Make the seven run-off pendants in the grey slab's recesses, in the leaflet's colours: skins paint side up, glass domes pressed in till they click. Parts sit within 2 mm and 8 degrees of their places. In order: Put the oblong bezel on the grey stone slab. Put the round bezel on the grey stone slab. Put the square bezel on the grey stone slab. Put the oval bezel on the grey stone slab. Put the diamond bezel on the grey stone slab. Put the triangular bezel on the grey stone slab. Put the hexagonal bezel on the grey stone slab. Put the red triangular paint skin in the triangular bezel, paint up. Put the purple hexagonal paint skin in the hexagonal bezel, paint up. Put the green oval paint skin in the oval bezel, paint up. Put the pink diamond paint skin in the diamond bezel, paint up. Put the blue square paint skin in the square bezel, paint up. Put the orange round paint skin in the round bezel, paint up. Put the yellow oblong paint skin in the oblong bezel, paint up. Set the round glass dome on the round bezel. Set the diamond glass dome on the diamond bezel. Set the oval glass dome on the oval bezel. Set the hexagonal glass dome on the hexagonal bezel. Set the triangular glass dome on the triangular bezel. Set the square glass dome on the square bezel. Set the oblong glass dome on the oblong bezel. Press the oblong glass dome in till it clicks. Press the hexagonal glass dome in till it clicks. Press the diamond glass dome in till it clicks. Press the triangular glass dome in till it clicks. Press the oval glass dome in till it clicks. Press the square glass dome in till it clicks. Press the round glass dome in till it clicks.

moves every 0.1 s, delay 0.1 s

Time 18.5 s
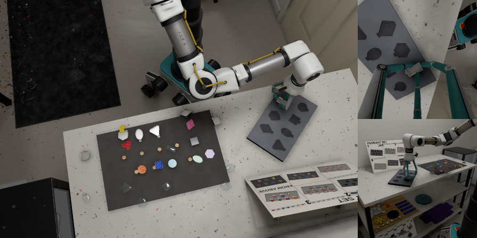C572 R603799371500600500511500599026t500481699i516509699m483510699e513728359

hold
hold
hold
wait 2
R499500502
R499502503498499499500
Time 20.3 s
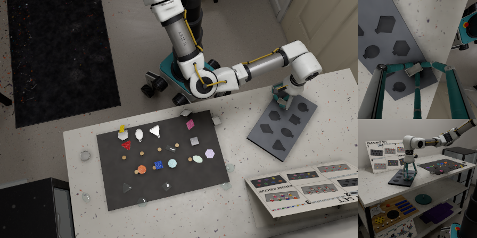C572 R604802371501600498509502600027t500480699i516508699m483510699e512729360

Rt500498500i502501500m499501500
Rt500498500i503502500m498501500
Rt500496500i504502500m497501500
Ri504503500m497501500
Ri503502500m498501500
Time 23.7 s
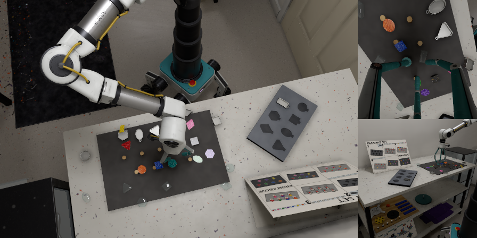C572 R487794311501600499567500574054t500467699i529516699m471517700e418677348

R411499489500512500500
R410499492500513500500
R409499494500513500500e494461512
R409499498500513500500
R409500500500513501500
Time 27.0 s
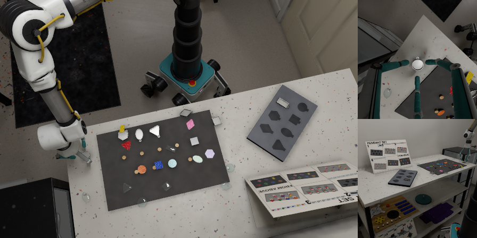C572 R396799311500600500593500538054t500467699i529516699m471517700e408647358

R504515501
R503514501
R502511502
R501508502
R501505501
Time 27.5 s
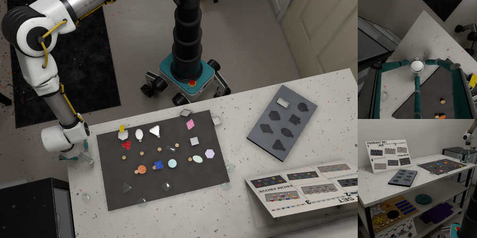C572 R397805311500600501592500539054t500467699i529516699m471517700e408651357

hold
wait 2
R501498502
hold
Rt500505500i495498500m505497500
Rt500510500i490495500m510494500
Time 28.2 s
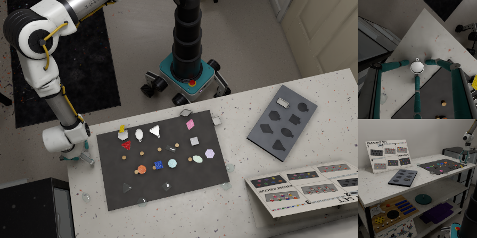C572 R397806311500600500592500539054t500467699i528516699m471516700e409652356

Rt500511500i490495500m510494500
Rt500503500i496497499m505497499
Rt500506498i492495497m509495497
Rt500509497i487492495m514492495
Rt500510497m512493496
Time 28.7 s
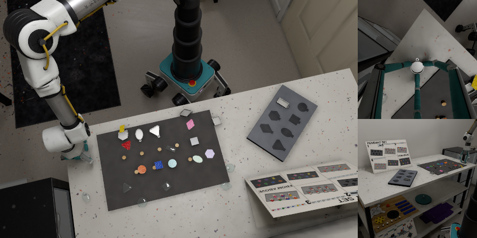C572 R397806311500600500592500539036t500475699i521512699m479512699e409652356

Rm512493496
hold
hold
R501490501
R503481500
R510471494499504500500
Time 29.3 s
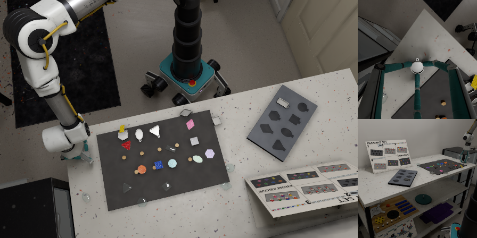C572 R397805311500600500592500539036t500476699i521512699m479512699e409652356

R520467487500509500500
R538473475500516500500
R554482463500523500500
R568491457500528500500
R574495456500531500500
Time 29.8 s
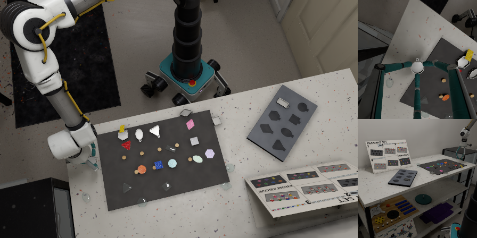C572 R410795302500600500598500521036t500476699i521512699m479512699e410646357

R578496459500532500500
R581496463500532500500
R583496467499532500500
R584496471499531500500
R586496476499531500500
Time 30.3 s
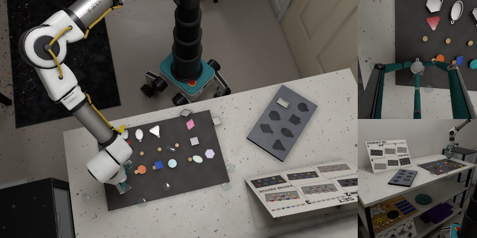C572 R442794286500600501597500477035t500476699i521512699m479512699e413659351

R587496480499531500500
R588496484499531500500
R588497489499531500500
R589497493499531500500
R589497498499530500500
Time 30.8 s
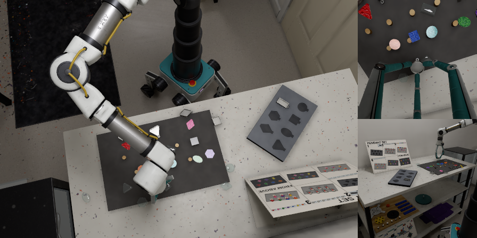C572 R477794278500600500578500438035t500476699i521512699m479512699e422683346

R590497503500530500500
R590497507500530500500
R590498512500530500500
R589498515499530500500
R587498520499529500500
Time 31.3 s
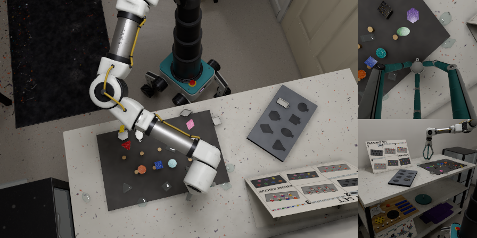C572 R514794280500600501546501411035t500476699i521512699m479512699e444704341

R586498524499529500500e564524498
R585498528499529500500e564521501
R584498532499529500500e564519504
R582499537499529500500e564519508
R581499540499529500500e564517511
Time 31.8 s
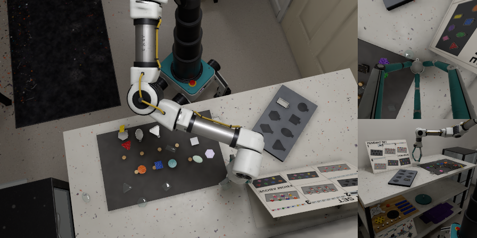C572 R549794290500600500506500400035t500476699i521512699m479512699e470714341

R578500544499529500500
R577500548499528500500
R574499551499528499500
R572500555500528499500
R569500558500528499500e557510527
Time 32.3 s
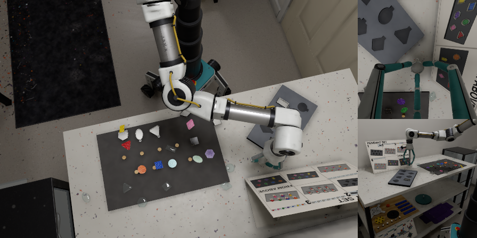C572 R580794308500600500467500406035t500476699i521512699m479512699e495721347

R567500561500528500500e556507529
R564500564499528500500e554505532
R560501567499528500500e552506535
R557501569500527500500
R553501570500527499500
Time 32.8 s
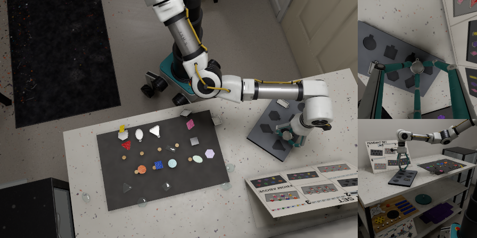C572 R607795333500600500433500426035t500476699i521512699m479512699e518725360

R548501568500525499500i488493497m513494496
R541501564499523500500
R533503555499519500500e530499533
R525505545500516500500e523499527
R516508531500511500500t500508498i486493496e515499519
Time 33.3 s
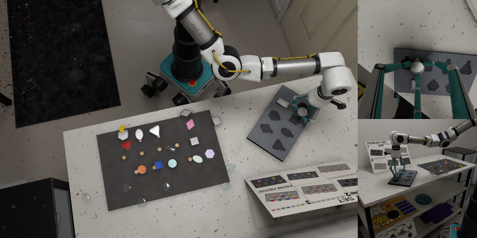C572 R625797359500600500412500452036t500476698i521512699m480513699e534727376

R509510520
R504508511500503499500
hold
Ri487493496m512492496
R500499501500500500500
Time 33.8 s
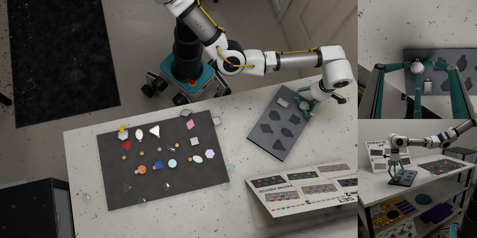C572 R628800365500600500409500459035t500476699i521513699m480513699e537727382

R500499501
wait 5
R499499502
hold
hold
R499499501
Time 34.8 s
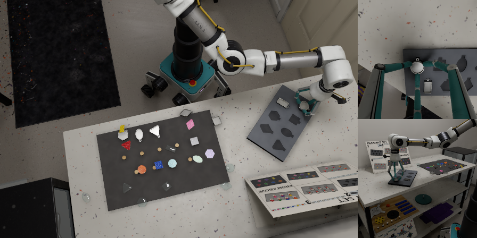C572 R628800365500600500409500459036t500476699i521513699m480512699e537727382

hold
Ri488492496m512492496
hold
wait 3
R500501501500499500500
R500504500500498500500
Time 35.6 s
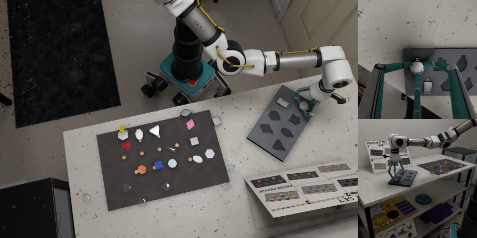C572 R628800365500600500409500459036t500476699i521512699m479512699e537727382

R500505501
R500504501
hold
R499501501
hold
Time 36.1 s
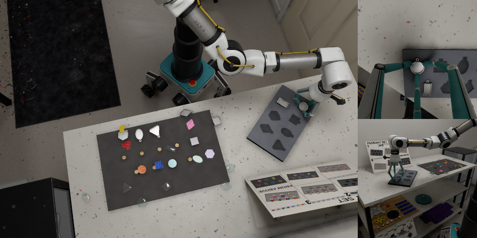C572 R628802365500600500410500457036t500476699i521512699m479512699e538727382

hold
hold
Rt500506499i490494497m509495497
Rt500502499i497498499m503498499
Rt500499500i501500500m499500500
Rt500499500i501501500m499501500
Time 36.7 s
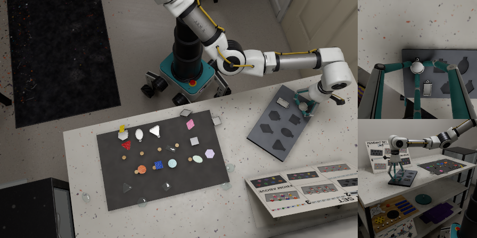C572 R628802365500600500410500457036t500475699i521512699m479512699e537727382

Rt500499500i502501500m499501500
Rt500498500i502501500m498501500
Rt500497500i502501500m498501500
Rt500498500i502501500m497502500
Rt500498500i502501500
hold
